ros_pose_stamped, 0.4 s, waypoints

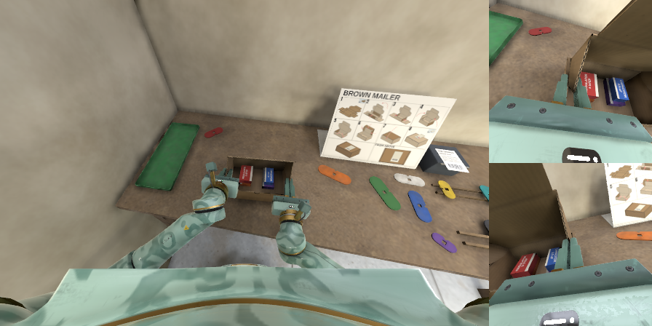R 406 -159 113, 99 -14 -9, -14 -99 0, 2. L 449 63 115, 86 -13 -50, -16 -99 -1, 13. Base. Head 0 54. Camera 123 -1 628, 58 0 -81, 0 -100 0
right_pose: {position: {x: 0.4061, y: -0.1592, z: 0.1129}, orientation: {x: 0.736, y: -0.052, z: 0.673, w: 0.046}}
right_gripper: {position: 0.0024}
left_pose: {position: {x: 0.4487, y: 0.0628, z: 0.1145}, orientation: {x: 0.862, y: -0.072, z: 0.500, w: 0.036}}
left_gripper: {position: 0.0131}
base: {forward: 0.0000, left: 0.0000, turn_left: 0.000}
head: {pan: 0.000, tilt: 0.951}

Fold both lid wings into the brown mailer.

right_pose: {position: {x: 0.4082, y: -0.1599, z: 0.1142}, orientation: {x: 0.735, y: -0.055, z: 0.674, w: 0.049}}
right_gripper: {position: 0.0002}
left_pose: {position: {x: 0.4492, y: 0.0634, z: 0.1133}, orientation: {x: 0.864, y: -0.081, z: 0.495, w: 0.041}}
left_gripper: {position: 0.0242}
base: {forward: 0.0000, left: -0.0001, turn_left: 0.000}
head: {pan: 0.002, tilt: 0.951}
